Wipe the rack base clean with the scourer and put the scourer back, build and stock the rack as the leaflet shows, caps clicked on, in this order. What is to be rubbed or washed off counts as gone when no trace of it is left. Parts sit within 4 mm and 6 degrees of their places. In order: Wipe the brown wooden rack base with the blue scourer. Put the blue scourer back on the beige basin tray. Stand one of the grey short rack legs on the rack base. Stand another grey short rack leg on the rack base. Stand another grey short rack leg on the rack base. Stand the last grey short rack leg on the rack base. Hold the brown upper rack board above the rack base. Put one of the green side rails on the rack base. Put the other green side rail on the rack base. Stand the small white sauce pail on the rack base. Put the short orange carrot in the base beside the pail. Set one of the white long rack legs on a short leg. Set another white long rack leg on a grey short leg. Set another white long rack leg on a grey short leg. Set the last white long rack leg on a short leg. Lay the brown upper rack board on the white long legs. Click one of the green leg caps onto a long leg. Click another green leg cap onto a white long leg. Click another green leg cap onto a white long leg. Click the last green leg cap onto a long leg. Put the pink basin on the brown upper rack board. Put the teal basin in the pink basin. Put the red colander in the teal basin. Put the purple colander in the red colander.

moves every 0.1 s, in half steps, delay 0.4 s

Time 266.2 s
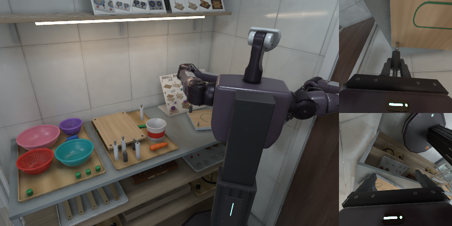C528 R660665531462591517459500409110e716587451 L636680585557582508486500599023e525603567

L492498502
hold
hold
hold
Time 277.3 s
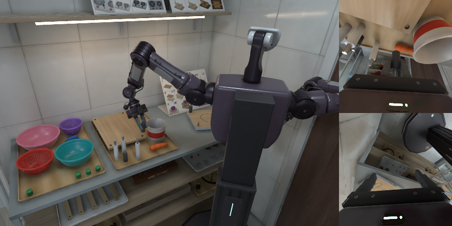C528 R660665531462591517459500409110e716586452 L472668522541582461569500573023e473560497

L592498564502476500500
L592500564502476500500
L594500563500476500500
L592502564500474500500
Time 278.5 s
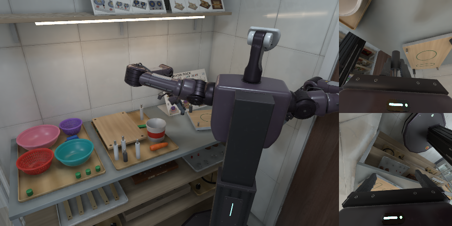C528 R660665531462591517459500409110e716586452 L532665565556582487522500598023e462591506

L590508564500476500500e546584580
L589508562502476500500
L589508562502476500500
L589508560500476500500e567544571
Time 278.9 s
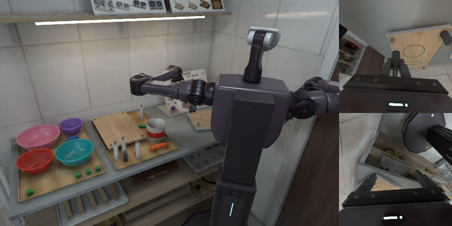C528 R660665531462591517459500409110e716586452 L552667579558582498503500600023e466611522

L588508563502476502500e568526569
L586508563502476502500e573522564
L588508563500476500500e581522560
L588508563502476500500
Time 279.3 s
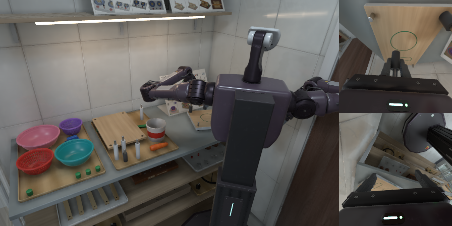C528 R660665532462591517459500409110e716586452 L572669594557581508485501599023e479623538

L586508563502476500500
L584508564502476500500
L586510563502476500500
L586510563500476502500
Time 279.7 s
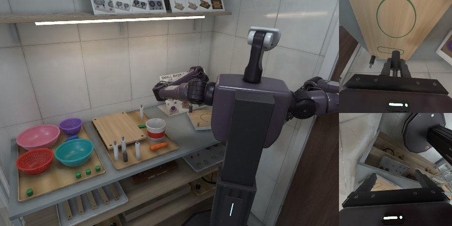C528 R660665532462591517459500409110e716586452 L592671609555582519467500595023e496628551

L584508564502476502500
L576508559502476500500
L566512551502480500500
L540524534502486500500
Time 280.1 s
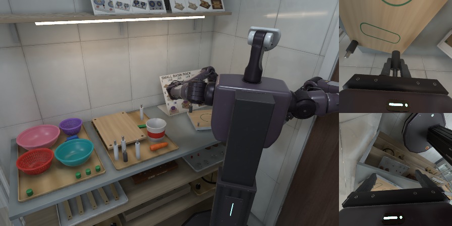C528 R660665532462591517459500409110e716586452 L611673623550582528451500587023e517628560

L514534517
L499524506
L494508501
hold
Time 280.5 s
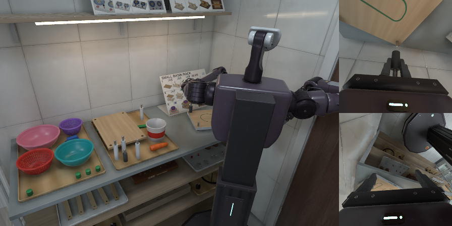C528 R661665532462591517459500409110e716586451 L627677634545582535439500579023e536626563

hold
hold
hold
hold
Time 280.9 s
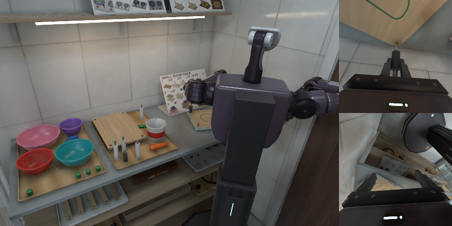C528 R660665532462591517459500409110e716586452 L627680635545582536438499579023e536628563

L495496497
hold
L496498499
hold
hold
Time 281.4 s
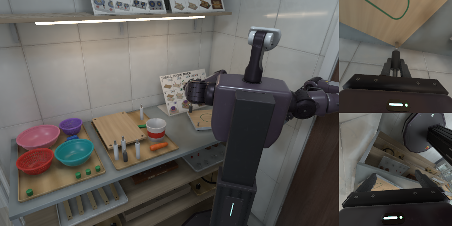C528 R661665532462591517459500409110e716586452 L627680635545582536438499579023e536628563

L498500498
L498504498
L498508498
L500510498
L498510498
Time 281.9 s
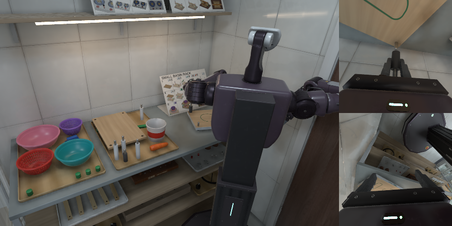C528 R661665532462591517459500409110e716586452 L626680635545582536438499579023e536628563

L497508497
L497508497
L498510498
L498510498
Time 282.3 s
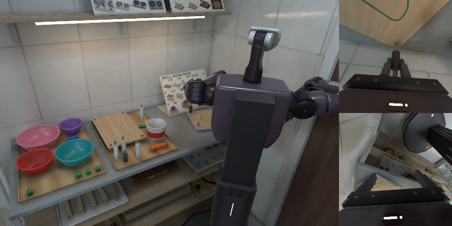C528 R661665532462591517459500409110e716586452 L627682635545582536439499579023e537628563

L498508498
L497508497
L497510497
L498510498
